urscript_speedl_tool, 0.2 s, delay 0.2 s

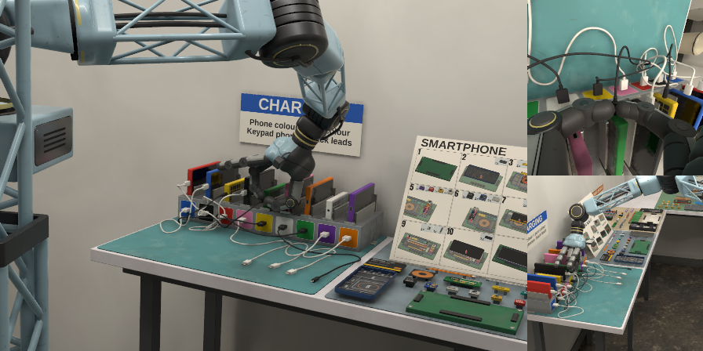R 19 408 1716, -47 86 22, -77 -52 38, 0, tips 0 -13 158, 30 126 156, 0 10 161, -30 125 156. Camera 495, 1 20 98, 100 -5 0

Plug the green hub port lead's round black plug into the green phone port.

speedl(in_tool([0.003, 0.003, -0.001, 0.00, 0.00, 0.00]), a=5)
rq_move(248)
set_thumb([0.000, -0.007, 0.002])
set_index([0.000, 0.000, 0.000])
set_middle([0.000, 0.005, 0.001])
set_ring([0.000, 0.001, -0.004])
